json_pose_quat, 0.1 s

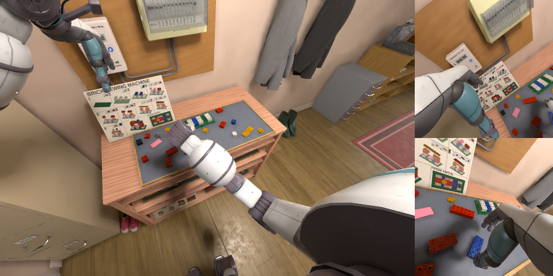R 640 -83 846, 2 1 -100, 86 -51 1, 75, tips 22 10 153, 33 106 154, 9 106 154. L 688 129 1250, 0 0 -100, -100 0 0, 119, tips 22 14 152, 30 -130 154, 6 -130 154. Camera 149 -24 1497, 59 -21 -78, -33 -94 0
{"right": {"position": [0.640, -0.083, 0.846], "rotation": [0.000, -0.870, -0.493, -0.011], "gripper": 0.075, "thumb": [0.022, 0.010, 0.153], "index": [0.033, 0.106, 0.154], "middle": [0.009, 0.106, 0.154]}, "left": {"position": [0.688, 0.129, 1.250], "rotation": [0.002, 0.707, -0.707, 0.000], "gripper": 0.119, "thumb": [0.022, 0.014, 0.152], "index": [0.030, -0.130, 0.154], "middle": [0.006, -0.130, 0.154]}}

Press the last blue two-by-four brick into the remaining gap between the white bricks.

{"right": {"position": [0.636, -0.081, 0.838], "rotation": [0.001, -0.874, -0.486, -0.005], "thumb": [0.021, 0.010, 0.153], "middle": [0.009, 0.105, 0.154]}, "left": {"position": [0.688, 0.129, 1.249], "rotation": [0.002, 0.707, -0.707, -0.001]}}
